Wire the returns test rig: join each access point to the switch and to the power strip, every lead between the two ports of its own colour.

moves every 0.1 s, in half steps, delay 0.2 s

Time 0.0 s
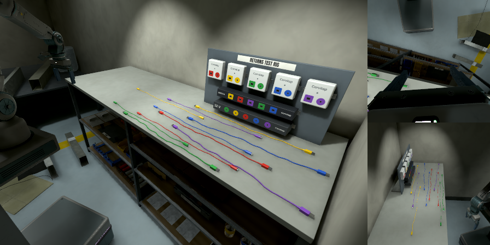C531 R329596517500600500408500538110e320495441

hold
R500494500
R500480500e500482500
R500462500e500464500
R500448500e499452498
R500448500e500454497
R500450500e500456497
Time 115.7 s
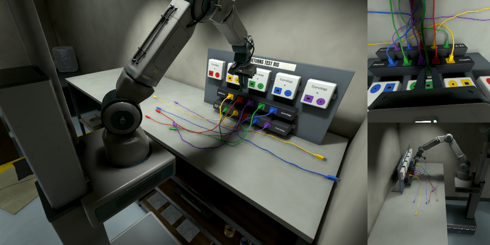C531 R580585481528591531426500567014e511497402

R500502503500500500500
hold
R500500500
R501500502
R505498506
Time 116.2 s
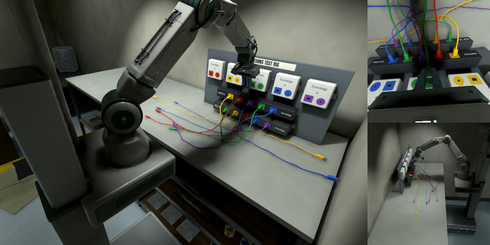C531 R584586484529591530427500569014e514500405

R508498512
R510500515
R511498517
R514498517
R514498517
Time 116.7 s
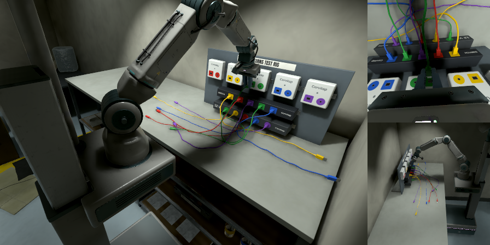C531 R585586486529591530427500569014e515501406

R514500514
R513500512
R513500512
R512500514
R513502515
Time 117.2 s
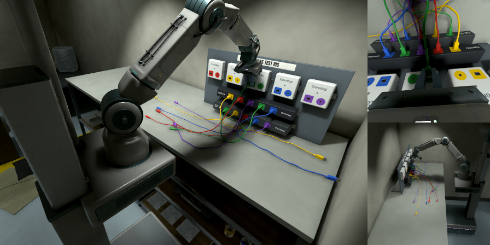C531 R589585490529591530427500569014e517505409

R514502517
R517502517
R518502519
R516502516503500497500
hold
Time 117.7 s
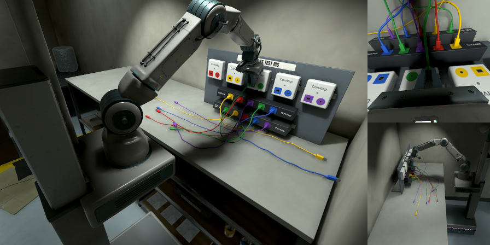C531 R591585492528591530427500569014e519508411

hold
R509502511
R505502506
R501502502
R499502498
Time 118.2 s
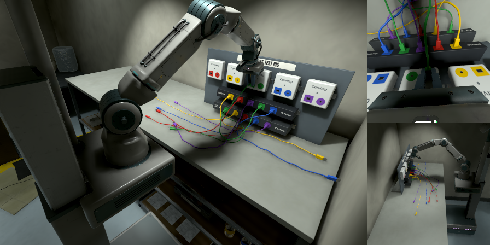C531 R591585492528591529427500568014e519508412

hold
hold
R497502500
R496502498
hold
hold
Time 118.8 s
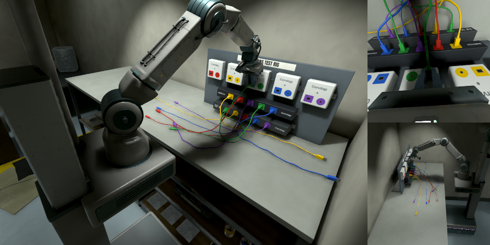C531 R591585492529590531427500568014e518506411

R500498500500500500500
hold
hold
hold
R499500498500500500510
hold
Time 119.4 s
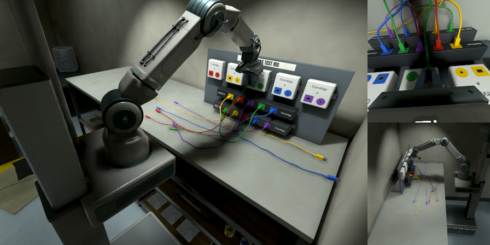C531 R591585492530590531427500569014e518506410

hold
hold
R500498500
R493486495500498500500
R483472489500494500500
R454476479500480500500
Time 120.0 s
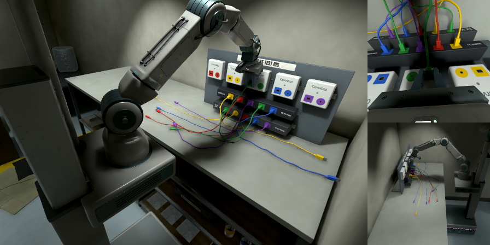C531 R591585492530590531427500568024e518506410

R426494474500460500500
R409514472500448500500
R407524474500444503500
R407530477500444503500
R407532477501444502500
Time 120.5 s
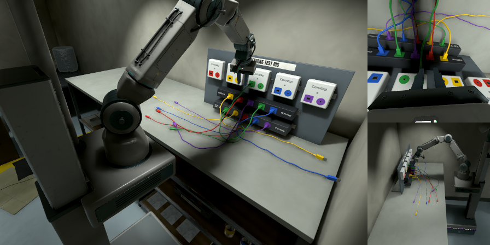C531 R575583486520590538411501546024e514499400

R405536478500444500500
R407538477498444501500
R407542477498444501500
R407544477501444502500
R407546477501444502500e531524466
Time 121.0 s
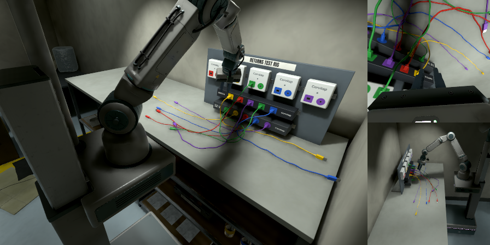C531 R552592480500591542400500499024e515497388

R407548477498444501500e535530473
R410550477498444501500e533530483
R408550478500444500500
R407550477500444500500
R407550477500444500500
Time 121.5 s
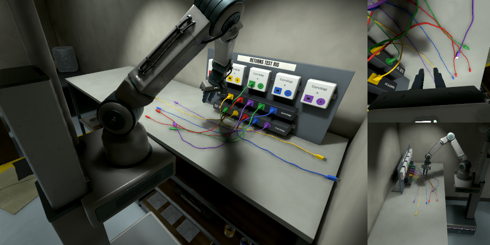C531 R529604474480591537412500453024e522502380

R407550477498446501500
R408550478498446501500
R407550477500444500500
R407550477500444500500
R413550477500448500500
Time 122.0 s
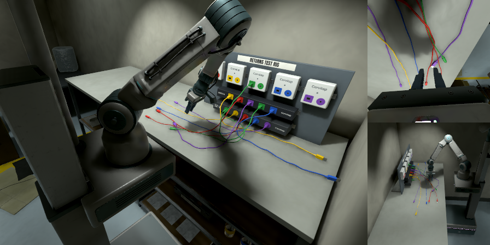C531 R506617468465591524444500417024e529509383

R424554481498454501500
R449550486500468500500
R472542492500484500500
R492524496500496500500
hold
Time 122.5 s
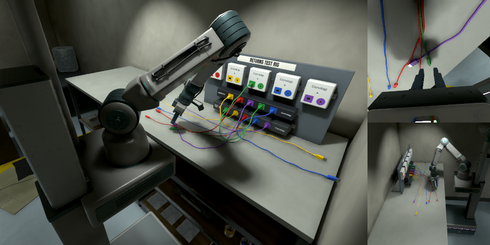C531 R488630463459591509478500402024e533518394

hold
hold
R500520500500498500500
R497538500
R496544498500496500500
R497534497
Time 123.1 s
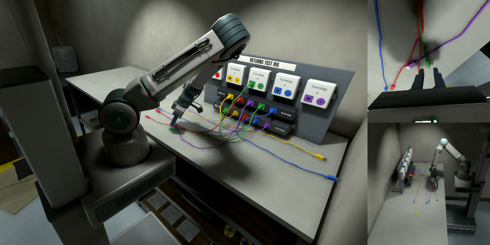C531 R488633463459591509479500402024e534520397

R497526497
R500520500
hold
hold
R501512502500500500476
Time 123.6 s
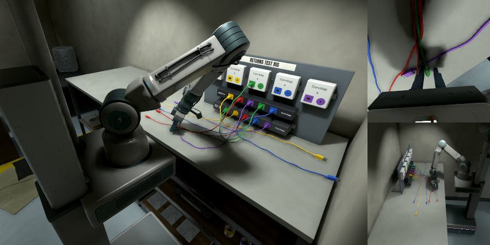C531 R487640462458591508481500402024e536524401

hold
hold
hold
R501508502
R504486502500504500500
R515460503500510500500
